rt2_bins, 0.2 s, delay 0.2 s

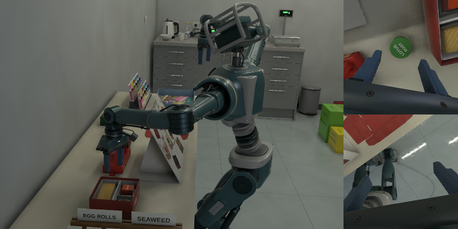R 286 -303 394, 0 0 -100, 0 -100 0, 110. L 353 488 91, 0 0 -100, 14 99 0, 66. Base. Camera -429 1726 774, 38 -87 -31, -91 -41 4

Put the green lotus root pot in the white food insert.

0 128 128 128 128 128 128 0 127 128 109 128 128 128 102 128 128 128
